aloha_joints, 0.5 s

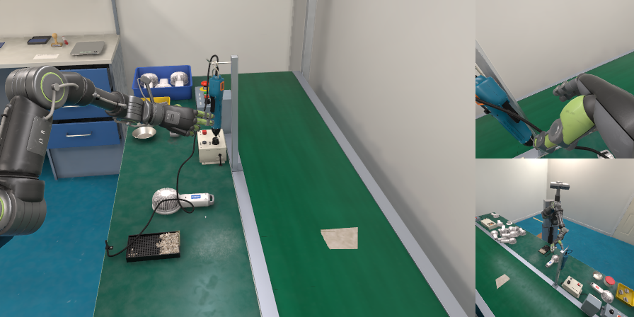R joints 141 -13 -5 89 94 37 14, 663 -238 272, 88 -7 -48, -7 -100 1, 74, tips 16 5 113, 26 93 112, 7 96 115, -12 46 64, -26 44 58. Torso joints 725. Camera -324 -798 856, 77 33 -55, 40 -92 0
[2.464, -0.235, -0.081, 1.556, 1.647, 0.651, 0.241, 0.88, 0.016, 0.005, 0.113, 0.026, 0.093, 0.112, 0.007, 0.096, 0.115, -0.012, 0.046, 0.064, -0.026, 0.044, 0.058, 0.725]

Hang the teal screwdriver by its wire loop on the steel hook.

done
